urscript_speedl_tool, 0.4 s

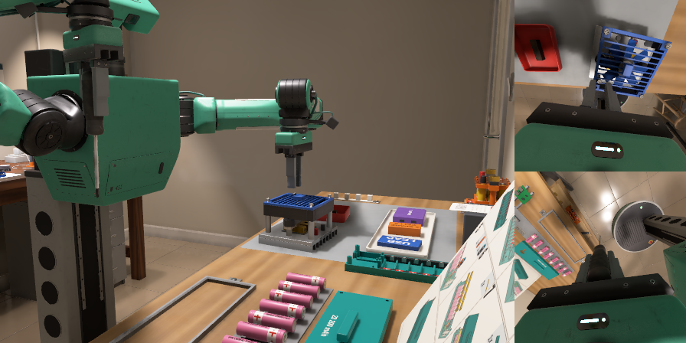R -259 5 710, -1 100 0, -71 -1 70, 29. L 87 186 1038, 0 100 0, -50 0 -87, 18. Base. Camera 309, 0 15 99, 100 1 0

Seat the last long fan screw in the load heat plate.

speedl(in_tool([0.000, 0.000, 0.000, 0.00, 0.00, 0.00]), a=5) # right
rq_move(255) # right
speedl(in_tool([0.000, -0.006, 0.040, 0.00, 0.00, 0.02]), a=5) # left
rq_move(214) # left
set_base([0.000, 0.000, 0.000])
